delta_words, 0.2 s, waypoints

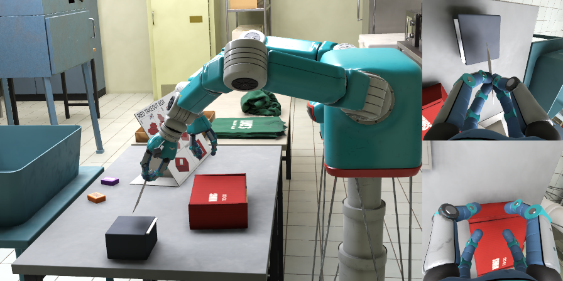R -41 565 1824, 23 97 0, 66 -16 -73, 50, tips 0 -32 123, 31 0 123, 0 32 123, -31 0 123. L -194 507 1446, -50 86 8, -71 -36 -60, 0, tips 0 4 124, 9 0 123, 0 -8 122, -7 0 123. Base. Camera 714, -1 28 96, 100 4 0

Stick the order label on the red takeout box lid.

R right 0 tipaway 0 close 1t500500500i500500500m500500500r500500500 L right 32 up 2 away 37 tipaway 0 open 1t500488493i489502494m499508495r515500491
